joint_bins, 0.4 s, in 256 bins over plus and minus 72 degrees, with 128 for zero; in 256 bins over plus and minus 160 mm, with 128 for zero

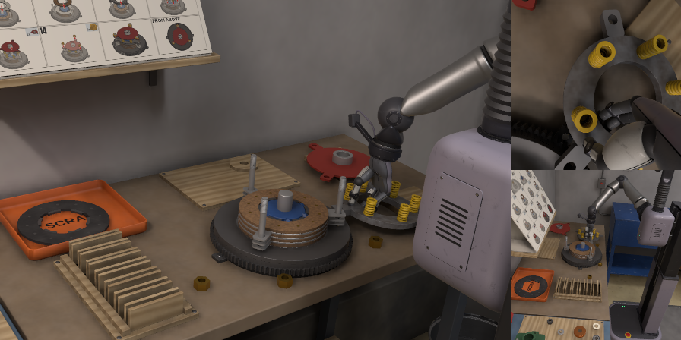R joints 136 47 19 113 -63 -42 136, 461 -176 48, 16 71 -69, -14 -67 -73, 12, tips 13 38 98, 19 65 105, 3 61 105, -8 34 50. Torso joints 780. Base. Camera -393 772 676, 71 -57 -41, -60 -80 8

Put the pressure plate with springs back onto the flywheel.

129 120 130 128 126 122 137 0 127 125 131 128 129 129 128 129 129 128 129 126 128 128 128 128
